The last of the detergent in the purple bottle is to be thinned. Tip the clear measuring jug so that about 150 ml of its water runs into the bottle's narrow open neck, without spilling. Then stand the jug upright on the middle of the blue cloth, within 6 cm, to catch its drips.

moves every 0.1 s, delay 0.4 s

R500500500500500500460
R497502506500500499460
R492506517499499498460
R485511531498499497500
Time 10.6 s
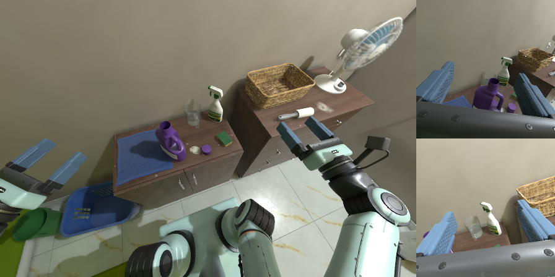C559 R561575311469507595595512530094e522568207 L408575289533507594594503466094e437569177

R478515543497499496500
R473519551497498495500
R469522554496498494500e515483527
R468524555496497493500e517481532
R466526554495497493500e517482536
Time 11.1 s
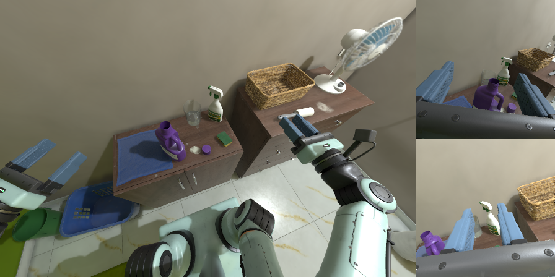C559 R558577318468509594595510531038e524566209 L408575289533507594594503466094e437569177

R465527553495496493500e519483539
R463528552494496493500e519484541
R462529550494496493500e520486544
R460529548494495493500e521488547
R459531547493495493500e522490549
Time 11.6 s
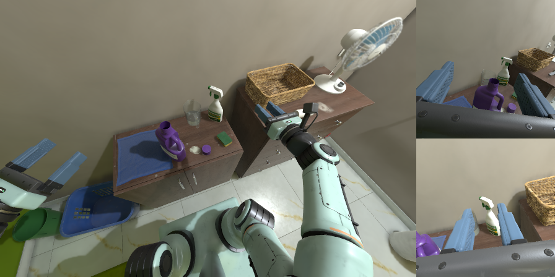C559 R545587340466518592594504534038e530559220 L408575289533507594594503466094e437569177

R458533545493494493500e523493552
R458534543492494493500
R457535541492493493500
R456536539492492492500
R455537537491491492500
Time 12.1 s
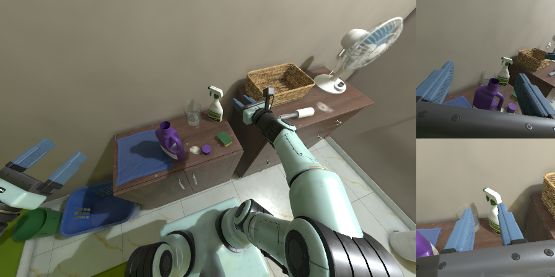C559 R528599360462530588592497540038e538554238 L408575289533507594594503466094e437569177

R454539534491490492500
R453540532490490492500
R453541530490489491500
R452542528489488490500
R453544526489486490500
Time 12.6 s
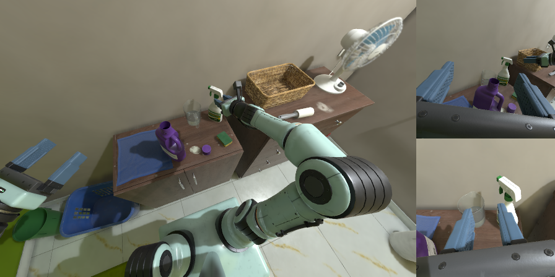C559 R510614377457544579586493551038e551554263 L408575289533507594594503466094e437569177

R453545523488485489500
R456545519488484489500
R459543515488483488500
R466539511489483489500
R472535509491483489500
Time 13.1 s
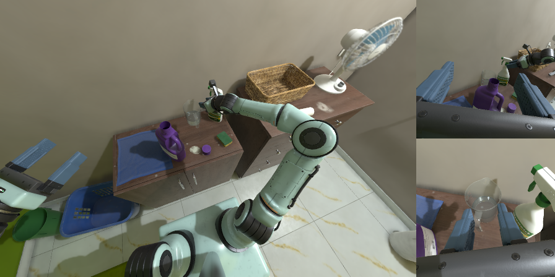C559 R490631388452561563575491566038e568573296 L408575289533507594594503466094e437569177

R480528507493486491500
R486521504494489493500
R492512502496493495500
R497506501
hold
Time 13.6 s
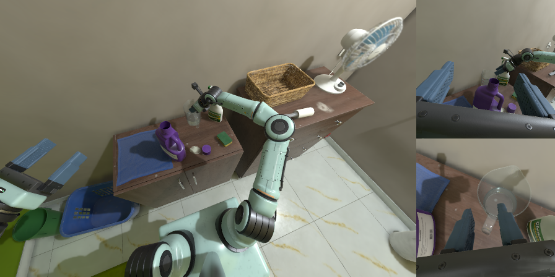C559 R475648394451578540555492583038e561596320 L408575289533507594594503466094e437569177

hold
R500500500
hold
R499502501
R495510503501498501500
R491520506501497501500
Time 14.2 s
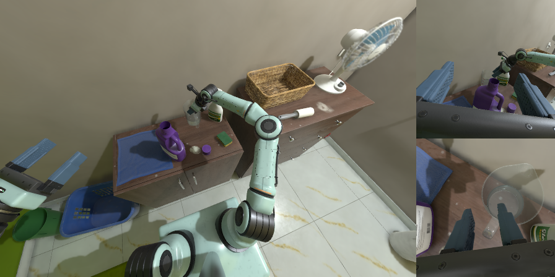C559 R472653395453582532548493588038e554603325 L408575289533507594594503466094e437569177

R485529509501496501500
R482534512500497500500
R479536513
R479535513
R482530511
R486523509
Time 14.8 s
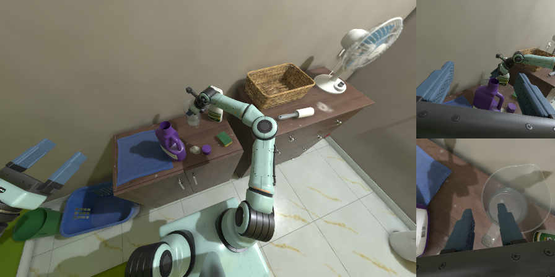C559 R469659397451581531545493589038e553607327 L408575289533507594594503466094e437569177

R492514505
hold
hold
hold
R500500500500500500462
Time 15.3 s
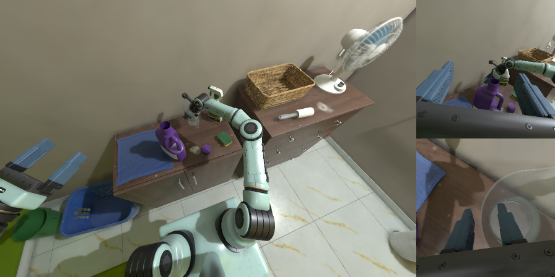C559 R461672402451582531544493589038e543617331 L408575289533507594594503466094e437569177

hold
hold
hold
R500500500
hold
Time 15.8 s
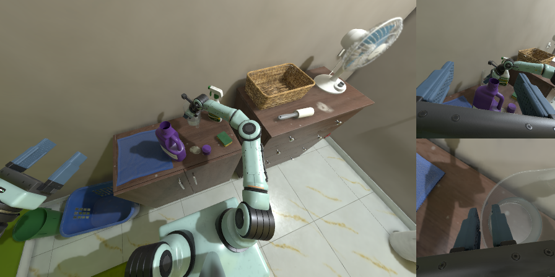C559 R461673402451581531544493589014e542618331 L408575289533507594594503466094e437569177

hold
R500492499
R501484498
R503471494
R505461489
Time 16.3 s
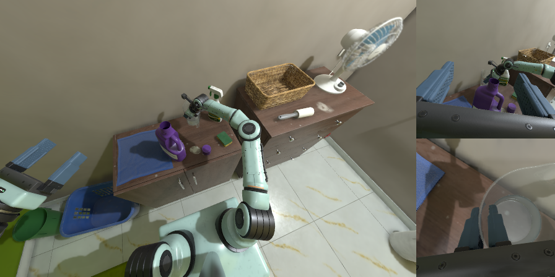C559 R461673402451582531544493590014e542618331 L408575289533507594594503466094e437569177

R507454481501501500500
R509448473500502499500
R510445465498504499500
R511445460497505498500
R510448456495505497500
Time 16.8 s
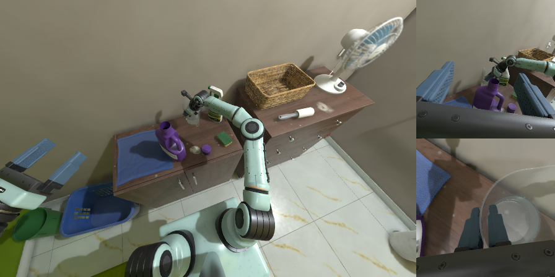C559 R462664400451582530544494589014e544614330 L408575289533507594594503466094e437569177

R508450454493505497500
R506451451491506497500
R504452449490507497500
R502453448489508497500
R499454446488509497500
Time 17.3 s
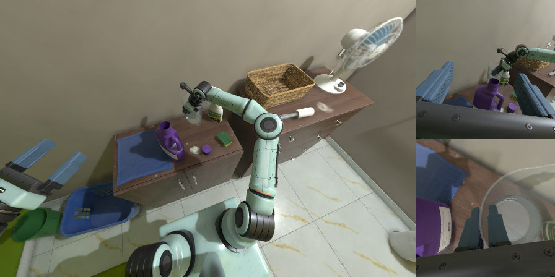C559 R466643385454584529550497587014e551597322 L408575289533507594594503466094e437569177

R495456445486510497500
R491458444484510497500
R485461445482511497500
R480464446481511498500
R473469449481512499500
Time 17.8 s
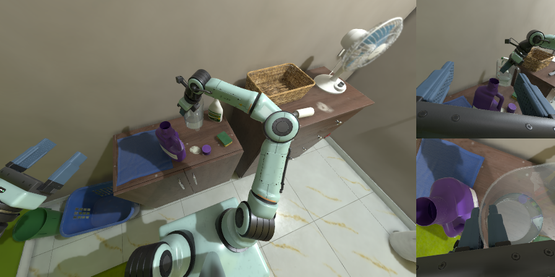C559 R467624363460590519559509580013e553583313 L408575289533507594594503466094e437569177

R468475452481512499500
R460484456480512500500
R453491461480511500500
R449499467482510501500
R449505473486508501500
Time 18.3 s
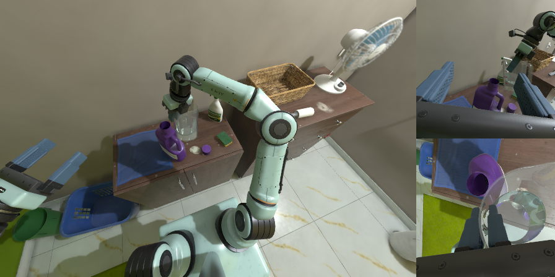C559 R460609341465594501572526565013e546576308 L408575289533507594594503466094e437569177

R455510480490506501500
R463511485494504500500
R473510490496502500500
R482507492
R490504496
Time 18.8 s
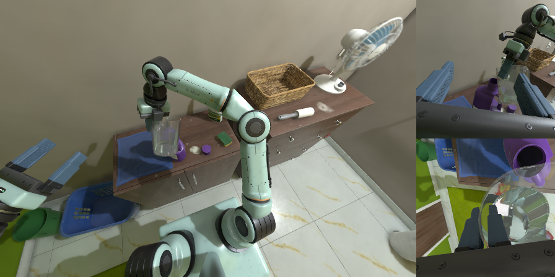C559 R441608326463591483579541545013e530579310 L408575289533507594594503466094e437569177

hold
hold
hold
R501499500499500499500
R501499500498500498500
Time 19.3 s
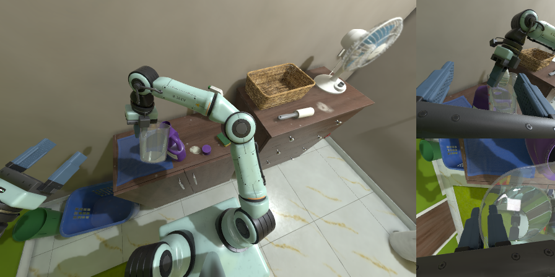C559 R431612322462590480580543541013e521582311 L408575289533507594594503466094e437569177

R502500500496500498500
R502500500495500498500
R502500501494500498500
R502500501493500498500
R502500502493500499500
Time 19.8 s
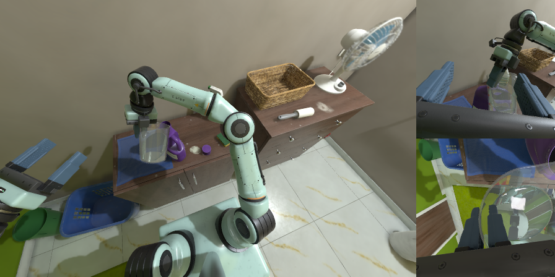C559 R431612322463590479581543541013e520582311 L408575289533507594594503466094e437569177

R502499502493500499500
R502498502493500500500
R501497501493500500500
R501496502494500500500
R501495502494500500500e494509505
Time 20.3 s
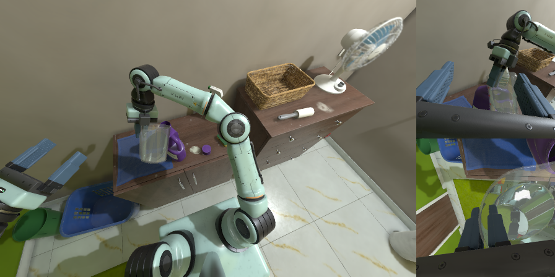C559 R431612323464589471581545537013e518584313 L408575289533507594594503466094e437569177

R501494502494500500500e494511506
R501495502494500500500e494511506
R501495503494500500500e494509503
R501495502495500500500e494507501
R501495501495500500500e494505500
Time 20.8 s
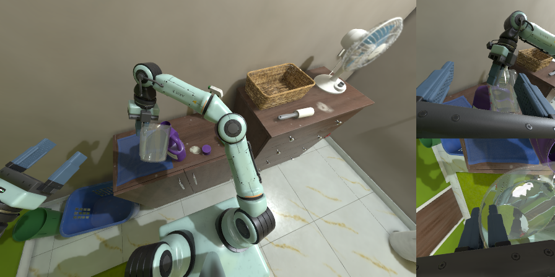C559 R431611324464586464581548533013e516587314 L408575289533507594594503466094e437569177

R501496501495500500500e495504499
R501496501e495503499
R501496502496500500500e495503499
R500496501497500500500e496503499
R501497501497500500500e496503499
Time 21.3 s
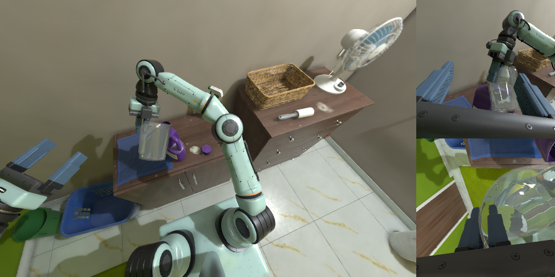C559 R432610325463583458581551530013e514591316 L408575289533507594594503466094e437569177

R501498500497500500500e497503499
R501498501
hold
R500498500498500499500
R500498500
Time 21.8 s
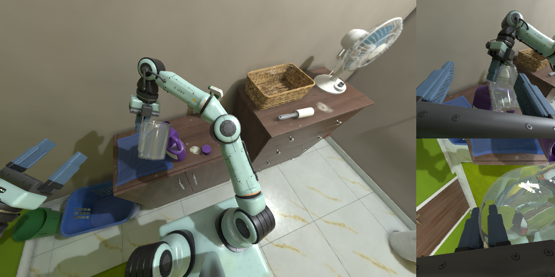C559 R432609326462581455580553527013e512592316 L408575289533507594594503466094e437569177

R501498500497500500500
R501498500
R502498500498500500500
R501498500
R501498500498500499500
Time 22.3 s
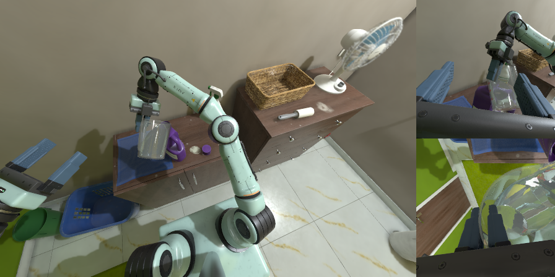C559 R432608326462580453580554526013e511592316 L408575289533507594594503466094e437569177

R500498500
R501498500498500500500
R501498500498500500500
R501498501498500500500
hold
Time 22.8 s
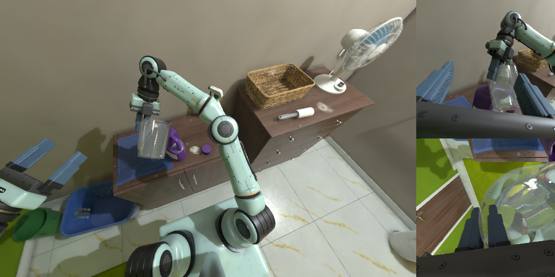C559 R432608326462579451580554525013e510593316 L408575289533507594594503466094e437569177

R500498500498500500500
R501498500
R501498500498500500500
R502498500498500499500
R501499500
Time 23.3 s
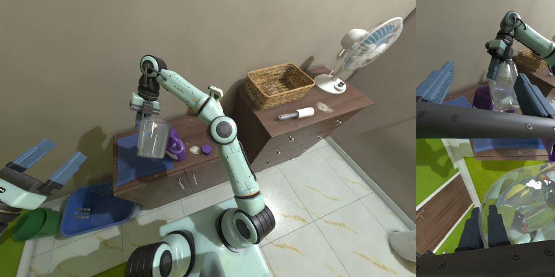C559 R432608326462578450580555524013e509593316 L408575289533507594594503466094e437569177

R501499500498500499500
hold
hold
R501498500499500500500
hold
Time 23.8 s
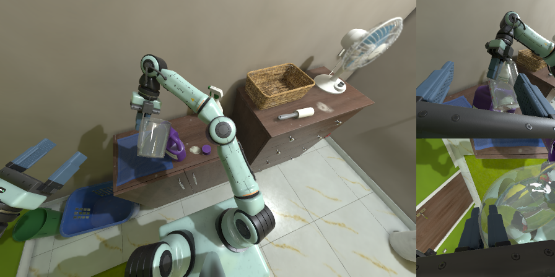C559 R432607327462577449580556523013e509594316 L408575289533507594594503466094e437569177

hold
hold
hold
hold
R501500499
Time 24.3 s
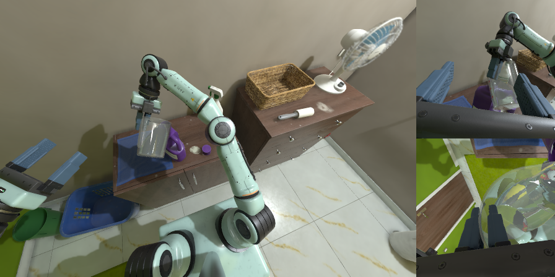C559 R432607327461576448580556523013e508594316 L408575289533507594594503466094e437569177

hold
hold
R501499499
hold
hold
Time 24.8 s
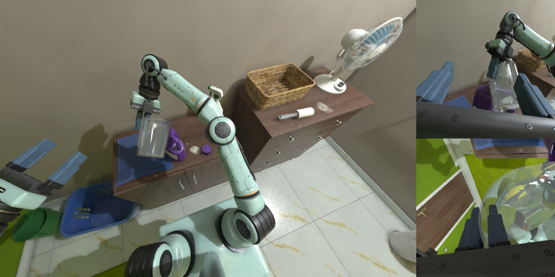C559 R432607327461576448580556523013e508594316 L408575289533507594594503466094e437569177

hold
hold
R500500499501500499500
R500501498502500499500
R500503497504500499500
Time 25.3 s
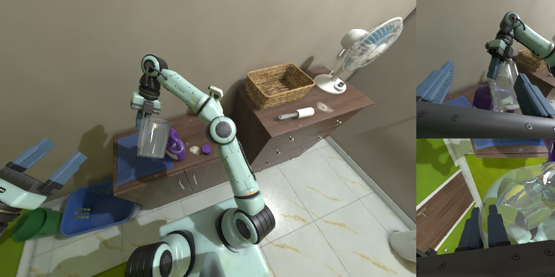C559 R432607327461576448580556523013e509594316 L408575289533507594594503466094e437569177

R500504496505500499500
R500505495508500498500
R500505494510500498500
R500506494512500497500
R499507494513500497500
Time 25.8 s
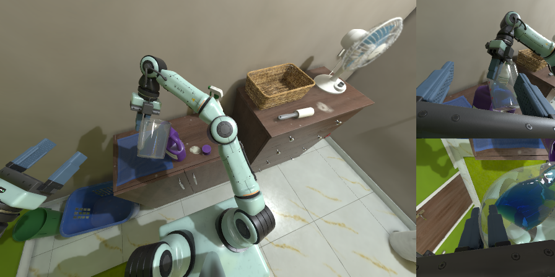C559 R432608326462578451580555525013e510593316 L408575289533507594594503466094e437569177

R488507494515499497500
R476508495516499497500
R465515496518498497500
R460524498520498496500
R459534500521497497500
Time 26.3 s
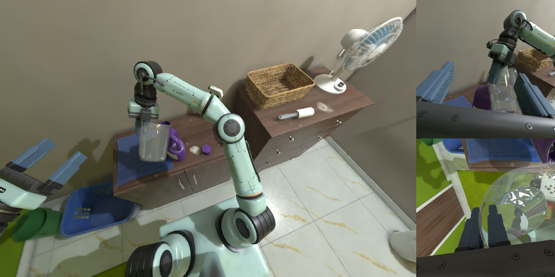C559 R431611324464586465581548533013e515589315 L408575289533507594594503466094e437569177

R461540501522496497500
R463546503522495497500
R463549505522494497500
R464551507521493497500
R465551510521492498500
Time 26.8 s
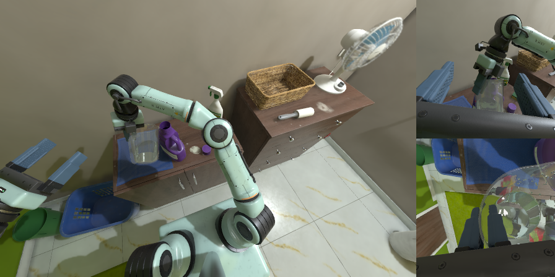C559 R417620323468594489581533548013e505588310 L408575289533507594594503466094e437569177

R466549514521492499500
R466547518521492500500
R464544521521491500500
R464543524521491500500
R468542524517492500500
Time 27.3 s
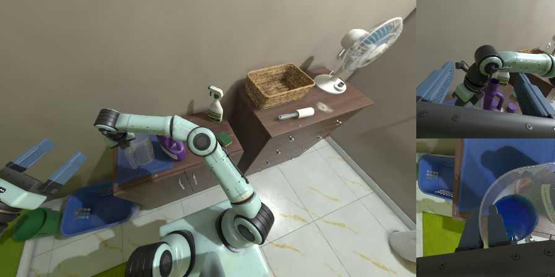C559 R401641325470594516577514563013e494593306 L408575289533507594594503466094e437569177

R473541521512494500500
R482538516507497500500
R489534510
R496527506
R499520502
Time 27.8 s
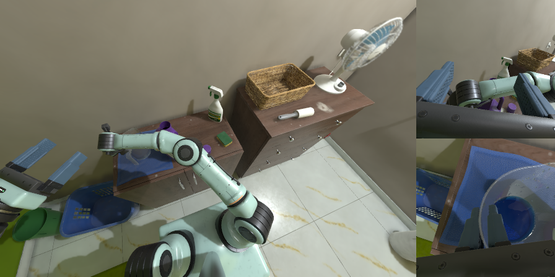C559 R387659334466586538568495573013e482604302 L408575289533507594594503466094e437569177

R500511501
hold
hold
hold
R500499500499500499500
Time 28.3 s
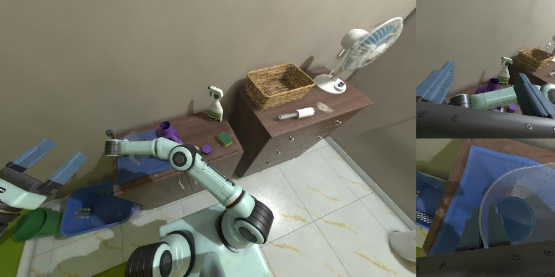C559 R383672337465584541567493574013e477614301 L408575289533507594594503466094e437569177

hold
hold
hold
R500500500500500500500
R500499500499500499500
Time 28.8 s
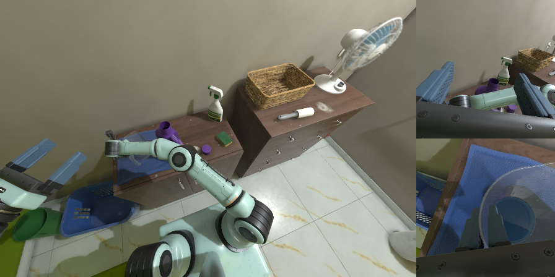C559 R382672337465584541567492574013e476614300 L408575289533507594594503466094e437569177

hold
hold
R500499499500500500500
hold
R500499500499500499500
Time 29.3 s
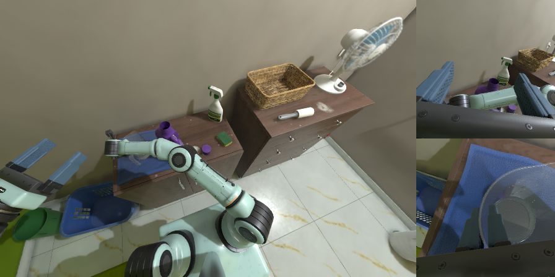C559 R382672337465585540567492574013e476615300 L408575289533507594594503466094e437569177

hold
hold
hold
hold
R501500500501500500525
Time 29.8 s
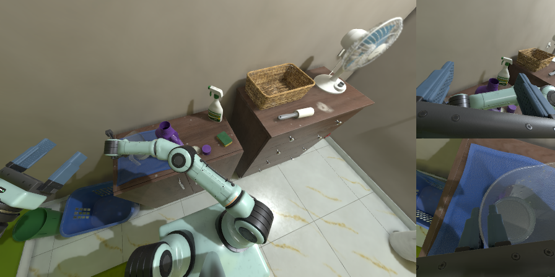C559 R382672337466585539567493574013e476615300 L408575289533507594594503466094e437569177

hold
hold
hold
R500500499500500501500
R503495496502500502500
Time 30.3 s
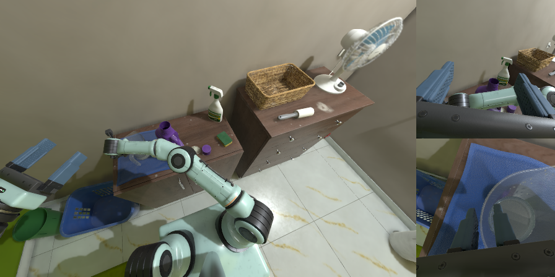C559 R382672337466585539567493574038e475616300 L408575289533507594594503466094e437569177

R507488492
R512475488
R515464485
R516454482
R516449481
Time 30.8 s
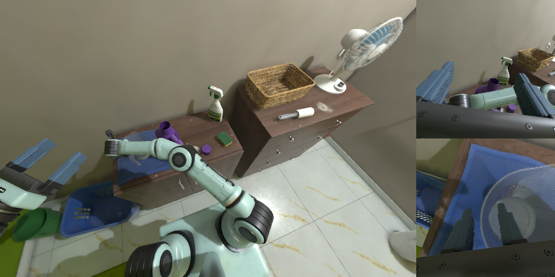C559 R383671337465584541567492574038e476614300 L408575289533507594594503466094e437569177

R514448482
R513450484
R510458488
R507468491
R504481496
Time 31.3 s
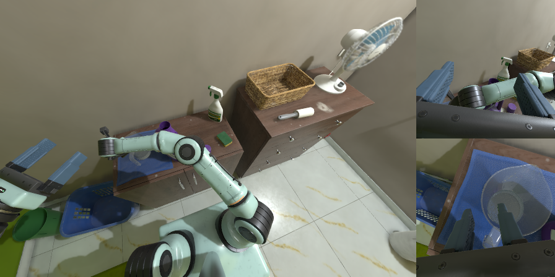C559 R389655330464584541567492574038e484601302 L408575289533507594594503466094e437569177

hold
hold
hold
hold
hold
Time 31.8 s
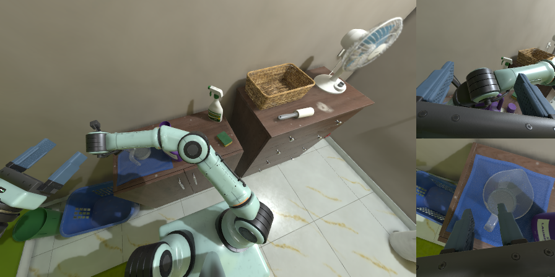C559 R392640326464584541567492574038e488592300 L408575289533507594594503466094e437569177

hold
hold
R499500500
hold
hold
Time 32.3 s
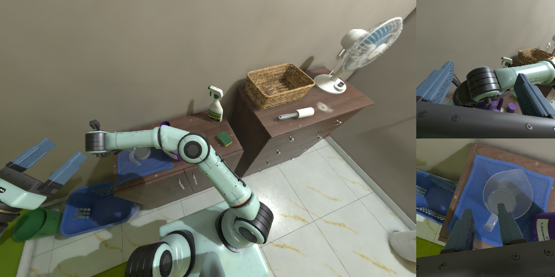C559 R392640326464584541567492574038e488592300 L408575289533507594594503466094e437569177

hold
hold
hold
hold
hold
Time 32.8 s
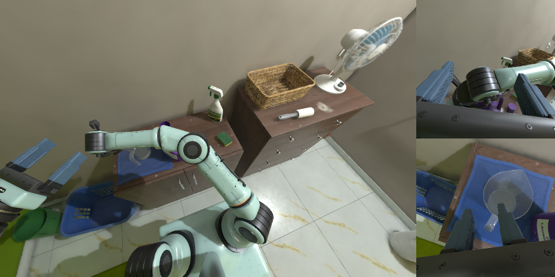C559 R392640326465584541567492574038e488592300 L408575289533507594594503466094e437569177

hold
hold
hold
hold
hold
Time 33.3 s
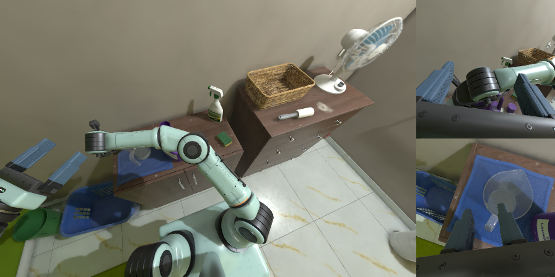C559 R392640326464584541567492574038e488592300 L408575289533507594594503466094e437569177

hold
hold
hold
hold
hold
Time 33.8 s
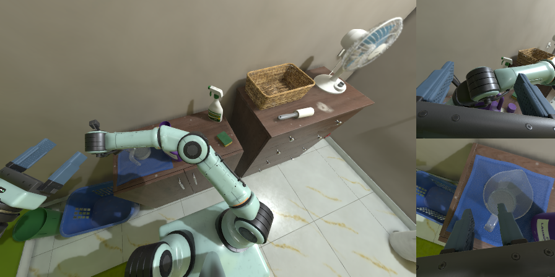C559 R392640326464584541567492574038e488592300 L408575289533507594594503466094e437569177

hold
hold
hold
hold
hold
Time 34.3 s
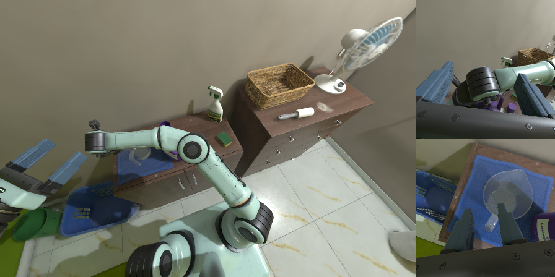C559 R392640326464584541567492574038e488592300 L408575289533507594594503466094e437569177

done
